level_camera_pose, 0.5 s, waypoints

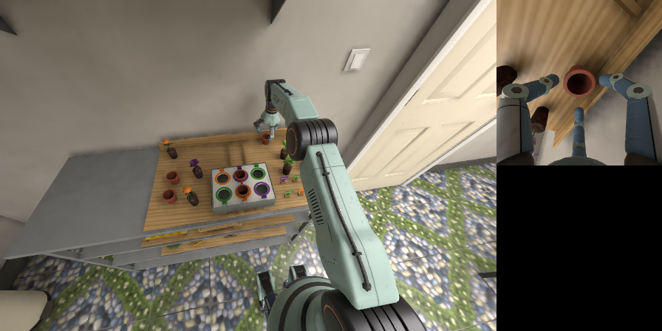R 103 591 672, -2 100 8, -17 -8 98, 70, tips 0 -43 146, 37 21 147, -37 21 146. Base. Camera 668, 0 79 61, 100 0 0
R526648418498600508483492598070t500500500i500500500m500500500 B500500500

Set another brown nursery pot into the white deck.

R525651418498600509484491598059t500505500i495498500m504498500
